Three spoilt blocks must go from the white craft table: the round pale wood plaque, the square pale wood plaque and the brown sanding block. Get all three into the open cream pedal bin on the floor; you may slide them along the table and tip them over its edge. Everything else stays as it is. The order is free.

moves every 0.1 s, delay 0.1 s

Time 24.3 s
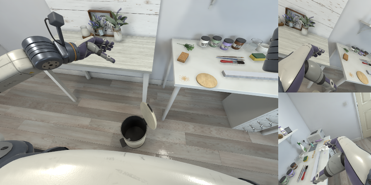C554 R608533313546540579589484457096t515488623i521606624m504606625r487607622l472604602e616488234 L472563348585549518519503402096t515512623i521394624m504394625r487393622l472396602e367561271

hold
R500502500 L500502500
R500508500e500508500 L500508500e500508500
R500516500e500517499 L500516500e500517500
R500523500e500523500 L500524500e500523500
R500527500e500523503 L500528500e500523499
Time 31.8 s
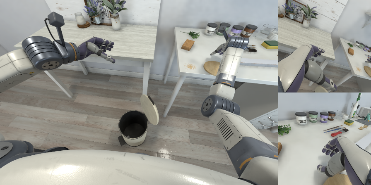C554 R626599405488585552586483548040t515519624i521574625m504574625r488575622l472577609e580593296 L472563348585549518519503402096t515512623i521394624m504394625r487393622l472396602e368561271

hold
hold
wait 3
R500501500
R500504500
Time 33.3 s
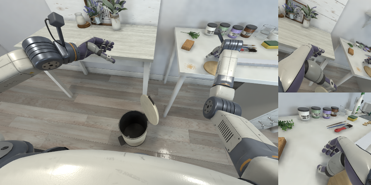C554 R623604406485585551586486549040t515519624i521574625m504574625r488575622l472577609e582594295 L472563348585549518519503402096t515512623i521394624m504394625r487393622l472396602e367561271

R500507500e506502497
R500507500e506502496
R500500500e499500500
hold
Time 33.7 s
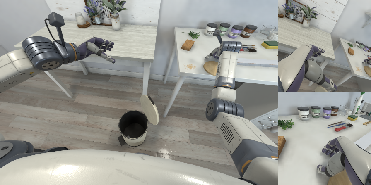C554 R623606406485585551586485549040t515519624i521574625m504574625r488575621l472577609e585595294 L472563348585549518519503402096t515512623i521394624m504394625r487393622l472396602e368561272

Rr499500500
hold
hold
hold
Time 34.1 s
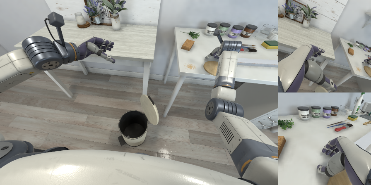C554 R623605406485585551586486549040t515519624i521574625m504574625r487575622l472577609e584595294 L472563348585549518519503402096t515512623i521394624m504394625r487393622l472396602e368561271

hold
Re505499499
hold
hold
hold
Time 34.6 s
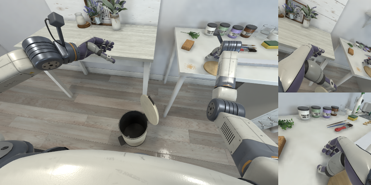C554 R623605406485585551586486549040t515519624i521574625m504574625r487575621l472577609e585594293 L472563348585549518519503402096t515512623i521394624m504394625r487393622l472396602e367561271

R497500490
R494500478500500501500
R492500464
R492500458
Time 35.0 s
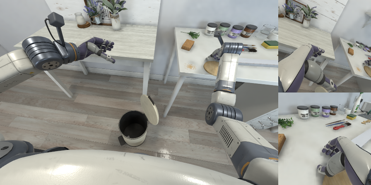C554 R621605400484585551586486549040t515519624i521574625m504574625r487575621l472577609e585599291 L472563348585549518519503402096t515512623i521394624m504394625r487393622l472396602e367561271

R494500462
R495499471501499500500
R491492479505498496500t499500500
R485485483511496492500
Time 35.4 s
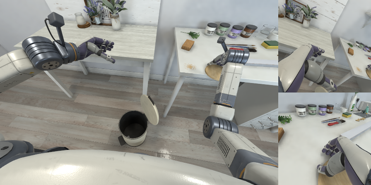C554 R619605386485584552586485549040t515519624i521574625m504574625r487575621l473577609e584610281 L472563348585549518519503402096t515512623i521394624m504394625r487393622l472396602e367561271

R480481480516494488500
R479482474519493485500
R481487467521493482500
R484492462521493481500
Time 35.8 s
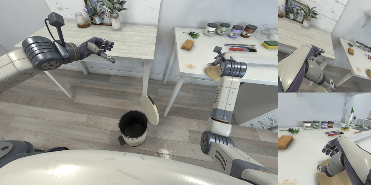C554 R612597377494572569576459550040t515519624i521574625m504574625r487575621l473577609e582620268 L472563348585549518519503402096t515512623i521394624m504394625r487393622l472396602e367561271

R487498458520494481500
R490502456519495481500
R494506455518495479500
R498509456517496478500
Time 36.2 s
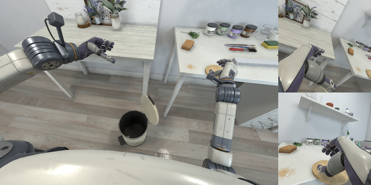C554 R607596361505551586557428539040t515519624i521574625m504574625r487575621l473577609e579631243 L472563348585549518519503402096t515512623i521394624m504394625r487393622l472396602e367561271

R502513460517497477500
R506518466516499477500
R512523476515500476500
R516526487513501476500
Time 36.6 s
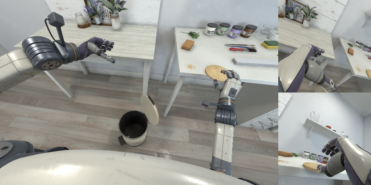C554 R610601345516524596525405519040t515519624i521574625m504574625r487575621l473577609e570634220 L472563348585549518519503402096t515512623i521394624m504394625r487393622l472396602e368561271

R518526499511502479500
R516523506508502484500
R510514506505501491500
hold
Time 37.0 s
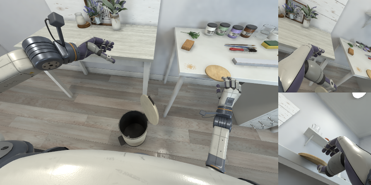C554 R615609345522508597503400507040t515519624i521574625m504574625r487575621l473577609e568634224 L472563348585549518519503402096t515512623i521394624m504394625r487393622l472396602e367561271

hold
hold
hold
R503500512t500505500i500495500m500495500r500495500l500495500e500500513
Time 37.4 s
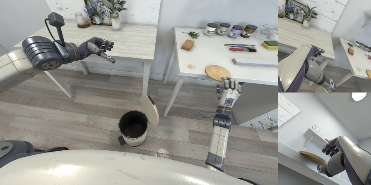C554 R616609345522507597502400506040t515519624i521574625m504574625r487575621l473577609e568634226 L472563348585549518519503402096t515512623i521394624m504394625r487393622l472396602e367561271

R506500522
R507500527t500505500i500495500m500495500r500495500l500495500
R505501523t500505500i500494500m500495500r500495500l500495500
R503500514t500504500i500495500m500495500r500495500l500495500
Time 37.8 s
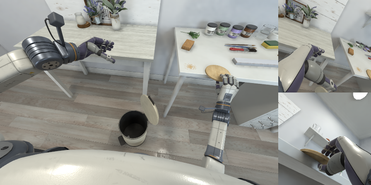C554 R618609354522507597502400506027t515525625i521567626m504568625r487569621l473570609e570634235 L472563348585549518519503402096t515512623i521394624m504394625r487393622l472396602e367561271

Rt500505500i500494500m500495500r500495500l500495500
Rt500505500i500494500m500495500r500495500l500495500
Rt500505500i500494500m500495500r500495500l500495500
Rt500505500i500494500m500495500r500495500l500495500
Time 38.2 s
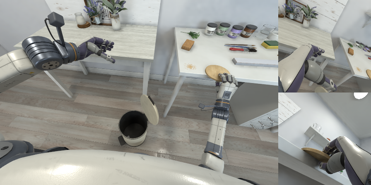C554 R618609356522507597502400507016t515530625i521561626m504562625r487563622l473565609e570633237 L472563348585549518519503402096t515512623i521394624m504394625r487393622l472396602e367561271

Rt500505500i500494500m500495500r500495500l500495500
Rt500505500i500499500m500494500r500495500l500495500
R498499500t500502499i500496499m500499499r500492500l500492500
R489488500503498500500t501515494i499490496m500496497r501498499l500494500
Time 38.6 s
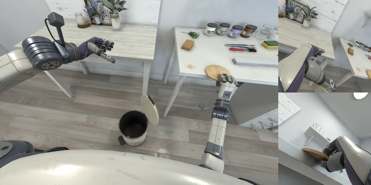C554 R618609356522507597502400506009t515534625i521558626m504558627r487558622l473558609e570634237 L472563348585549518519503402096t515512623i521394624m504394625r487393622l472396602e368561271

R477475501506495500500t503528488i499483493m500493496r501495498
R463464499507493500500t505537482i499480491m500491496r501495498
R452461496506492501500t504535483r500496499l501498499
R443465493504490501500i500478490
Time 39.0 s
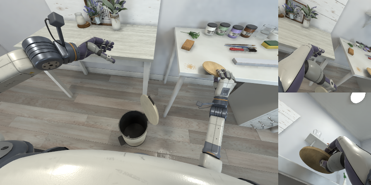C554 R607598355515500599502400500005t516537624i517558626m503556625r488554621l473553609e568634236 L472563348585549518519503402096t515512623i521394624m504394625r487393622l472396602e367561271

R440472491501490500500t503532484i504475489
R438480489498489500500t502532484r500498499
R436487487496489500500
R435495485493489500500
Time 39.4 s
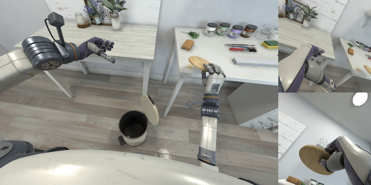C554 R582588352501500600503400500005t518537624i520558626m503556625r487554621l473552608e565635229 L472563348585549518519503402096t515512623i521394624m504394625r487393622l472396602e367561271

R435502484491489499500t500532484m501491496r501497499
R435509483489489499500
R438515484487489499500
R439520483486489499500
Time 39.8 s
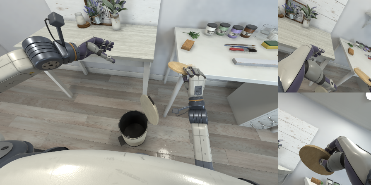C554 R555590345487514598501401514005t518537624i520558626m503556625r488554621l473552608e566634219 L472563348585549518519503402096t515512623i521394624m504394625r487393622l472396602e367561271

R442525483485489498500t499532484
R444531483484489498500
R447535485483489498500
R450540485482489498500e519497503
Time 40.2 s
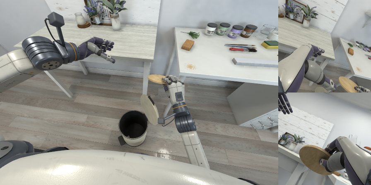C554 R531602338473535590495407535005t517537624i520558626m503556625r488554621l473552608e571633213 L472563348585549518519503402096t515512623i521394624m504394625r487393622l472396602e367561271

R453543486482489498500t498532484e519497507
R457548487482490498500e516498510
R461551488482490498500
R465556489482490497500
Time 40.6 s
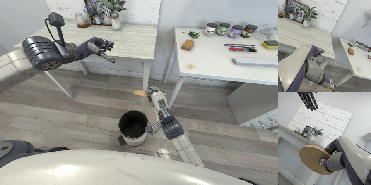C554 R511621331463557573486419556005t517537624i520558626m503556625r488554622l473552608e576632215 L472563348585549518519503402096t515512623i521394624m504394625r487393622l472396602e367561271

R470556491483491497500
R474560492483491498500t497531484
R478562493483491498500
R483565495484491498500
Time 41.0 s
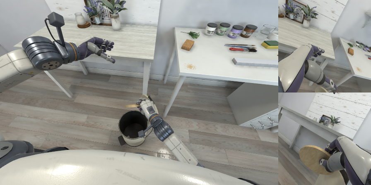C554 R499645327457574552476435572005t517537624i520558626m503556625r488554622l473552608e580632221 L472563348585549518519503402096t515512623i521394624m504394625r487393622l472396602e368561271

R488565496485492498500
R493566497486493498500
R497564498488494498500
R500553500490495498500
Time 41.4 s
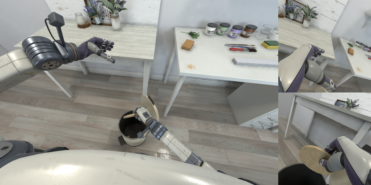C554 R494673324455584531466451580005t516537624i520558626m503556625r487554622l473552608e582631231 L472563348585549518519503402096t515512623i521394624m504394625r487393622l472396602e368561271

R502540501493496499500
R502522501t496531484
hold
R499500500499500500500
